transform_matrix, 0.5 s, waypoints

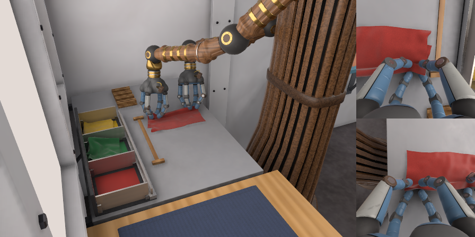R 358 -208 27, 13 44 -89, 73 -65 -21, 29, tips 0 -24 179, 24 0 179, 0 24 179, -24 0 179. L 555 -206 26, 14 24 -96, 68 68 27, 31, tips 0 25 179, 26 0 179, 0 -25 179, -25 0 179. Base. Camera 867 998 794, -29 -79 -54, -94 35 -2
right matrix: 0.671 0.730 0.132 0.358 0.621 -0.650 0.438 -0.208 0.405 -0.212 -0.889 0.027; gripper: 0.029; thumb: 0.000 -0.024 0.179; index: 0.024 0.000 0.179; middle: 0.000 0.024 0.179; ring: -0.024 0.000 0.179
left matrix: -0.716 0.685 0.136 0.555 0.694 0.678 0.239 -0.206 0.072 0.266 -0.961 0.026; gripper: 0.031; thumb: 0.000 0.025 0.179; index: 0.026 0.000 0.179; middle: 0.000 -0.025 0.179; ring: -0.025 0.000 0.179
base: 0.000 0.000 0.000

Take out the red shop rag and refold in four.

right matrix: 0.524 0.838 0.150 0.357 0.738 -0.535 0.411 -0.239 0.425 -0.104 -0.899 0.067; gripper: 0.079; thumb: 0.000 -0.050 0.179; index: 0.049 0.000 0.179; middle: 0.000 0.050 0.179; ring: -0.050 0.000 0.179
left matrix: -0.827 0.557 0.076 0.556 0.561 0.805 0.192 -0.202 0.046 0.201 -0.978 0.063; gripper: 0.079; thumb: 0.000 0.050 0.179; index: 0.050 0.000 0.178; middle: 0.000 -0.049 0.178; ring: -0.050 0.000 0.178
